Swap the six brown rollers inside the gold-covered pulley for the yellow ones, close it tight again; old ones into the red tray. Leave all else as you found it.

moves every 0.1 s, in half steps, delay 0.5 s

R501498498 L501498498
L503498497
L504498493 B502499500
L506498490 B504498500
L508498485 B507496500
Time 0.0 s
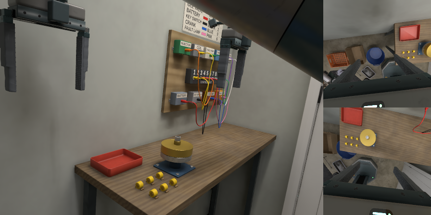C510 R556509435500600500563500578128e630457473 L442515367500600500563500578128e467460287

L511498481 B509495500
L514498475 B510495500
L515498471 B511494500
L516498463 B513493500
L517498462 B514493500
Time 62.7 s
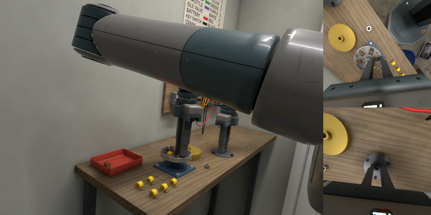C510 R575584485500600500565500576024e657498501 L522569429500600500533500406025e470485364

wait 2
L500488497
L500474497
L500448497
L500424497
L493402499500496500500
L479394497500486500500e503438479
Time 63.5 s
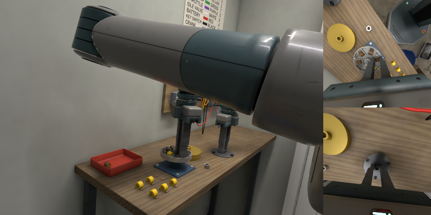C510 R576584485500600500565500576024e657498501 L522570429500600500533500406018e470486364

L443414501500452500500e493446465
L408446502500414500500e483462453
L384480502500382500500e477482451
L377498504500366500500e477492456
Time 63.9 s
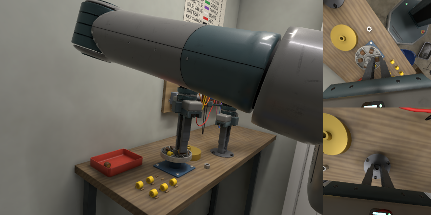C510 R575584485500600500565500576024e657498501 L522562429500600500533500406018e470481363

L380512504502360501500e479498460
L385520504502358501500e484500470
L390528502502358501500e486506477
L391536503500358500500e488512484
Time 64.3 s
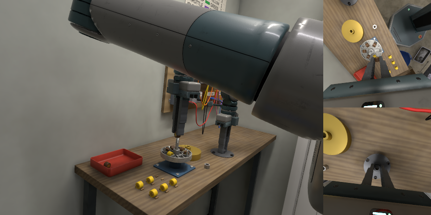C510 R576584485500600500565500576024e657498501 L515550429500600500551500414018e469474358

L388542503500358500500e488518487
L387552502500362500500e488526492
L397572503500384503500e489542501
L412594500500412503500e489554506
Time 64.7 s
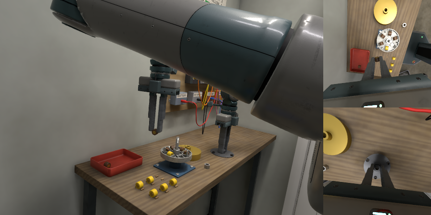C510 R575584485500600500565500576024e657498501 L497551430501600500595499470018e465473351

L442608500500446503500e491564513
L469606499e494562516
L490586499e497550513
L498560499
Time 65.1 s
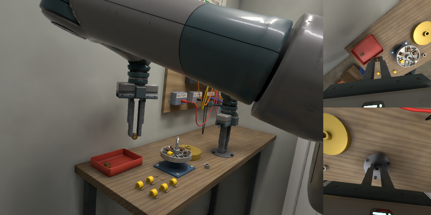C510 R576584485500600500565500576024e657498501 L479557431501600500589499545018e463475349

L500532497
hold
hold
hold
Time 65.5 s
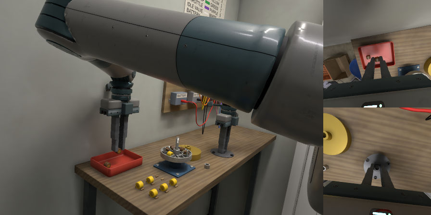C510 R575584485500600500565500576024e657498501 L468573432500600500566500575018e462483350

hold
L501498498500500500510
L501494498501500498506
L501478498
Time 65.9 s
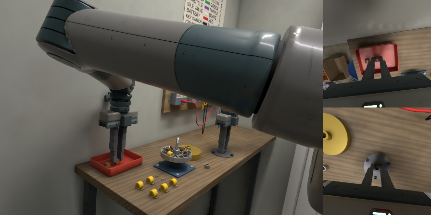C510 R575584485500600500565500576024e657498501 L468581432500600500565500576018e461487350

L504458495
L520436480500500500500
L542428465500500500503
L570444441e494448461
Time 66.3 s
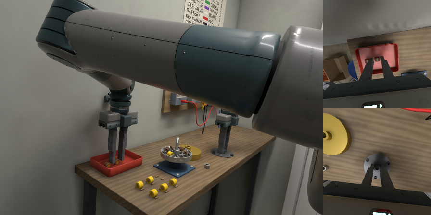C510 R576584485500600500565500576024e657498501 L468581432500600500565500576024e461488350

L588466426
L603486415
L607496410
L607508413e495480472
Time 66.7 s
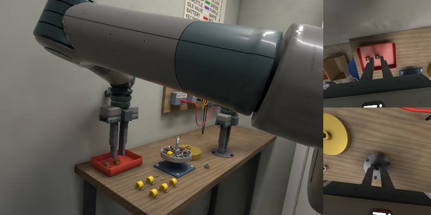C510 R575584485500600500565500576024e657498501 L469575431500600500565500576024e461485349

L598520418
L573532441
L544538462
L521532482
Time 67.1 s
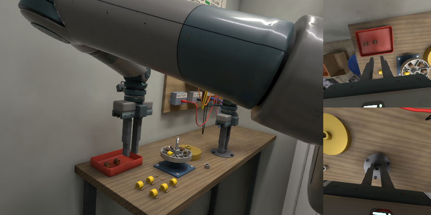C510 R576584485500600500565500576024e657498501 L484569418500600501565500576027e460476340

hold
hold
hold
hold
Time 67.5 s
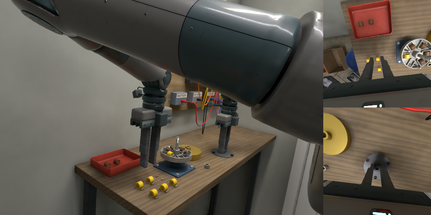C510 R576584485500600500565500576024e657498501 L497573408500600501565500576027e459475338

L500512497
L501526498
L501538498
L501538498
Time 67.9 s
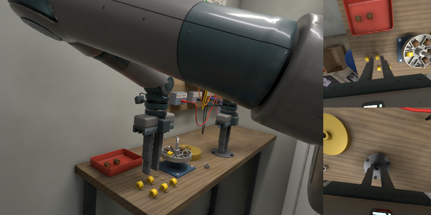C510 R576584485500600500565500576024e657498501 L498576407500600500565500576027e459477339

L500526497
L500514497
hold
hold
hold
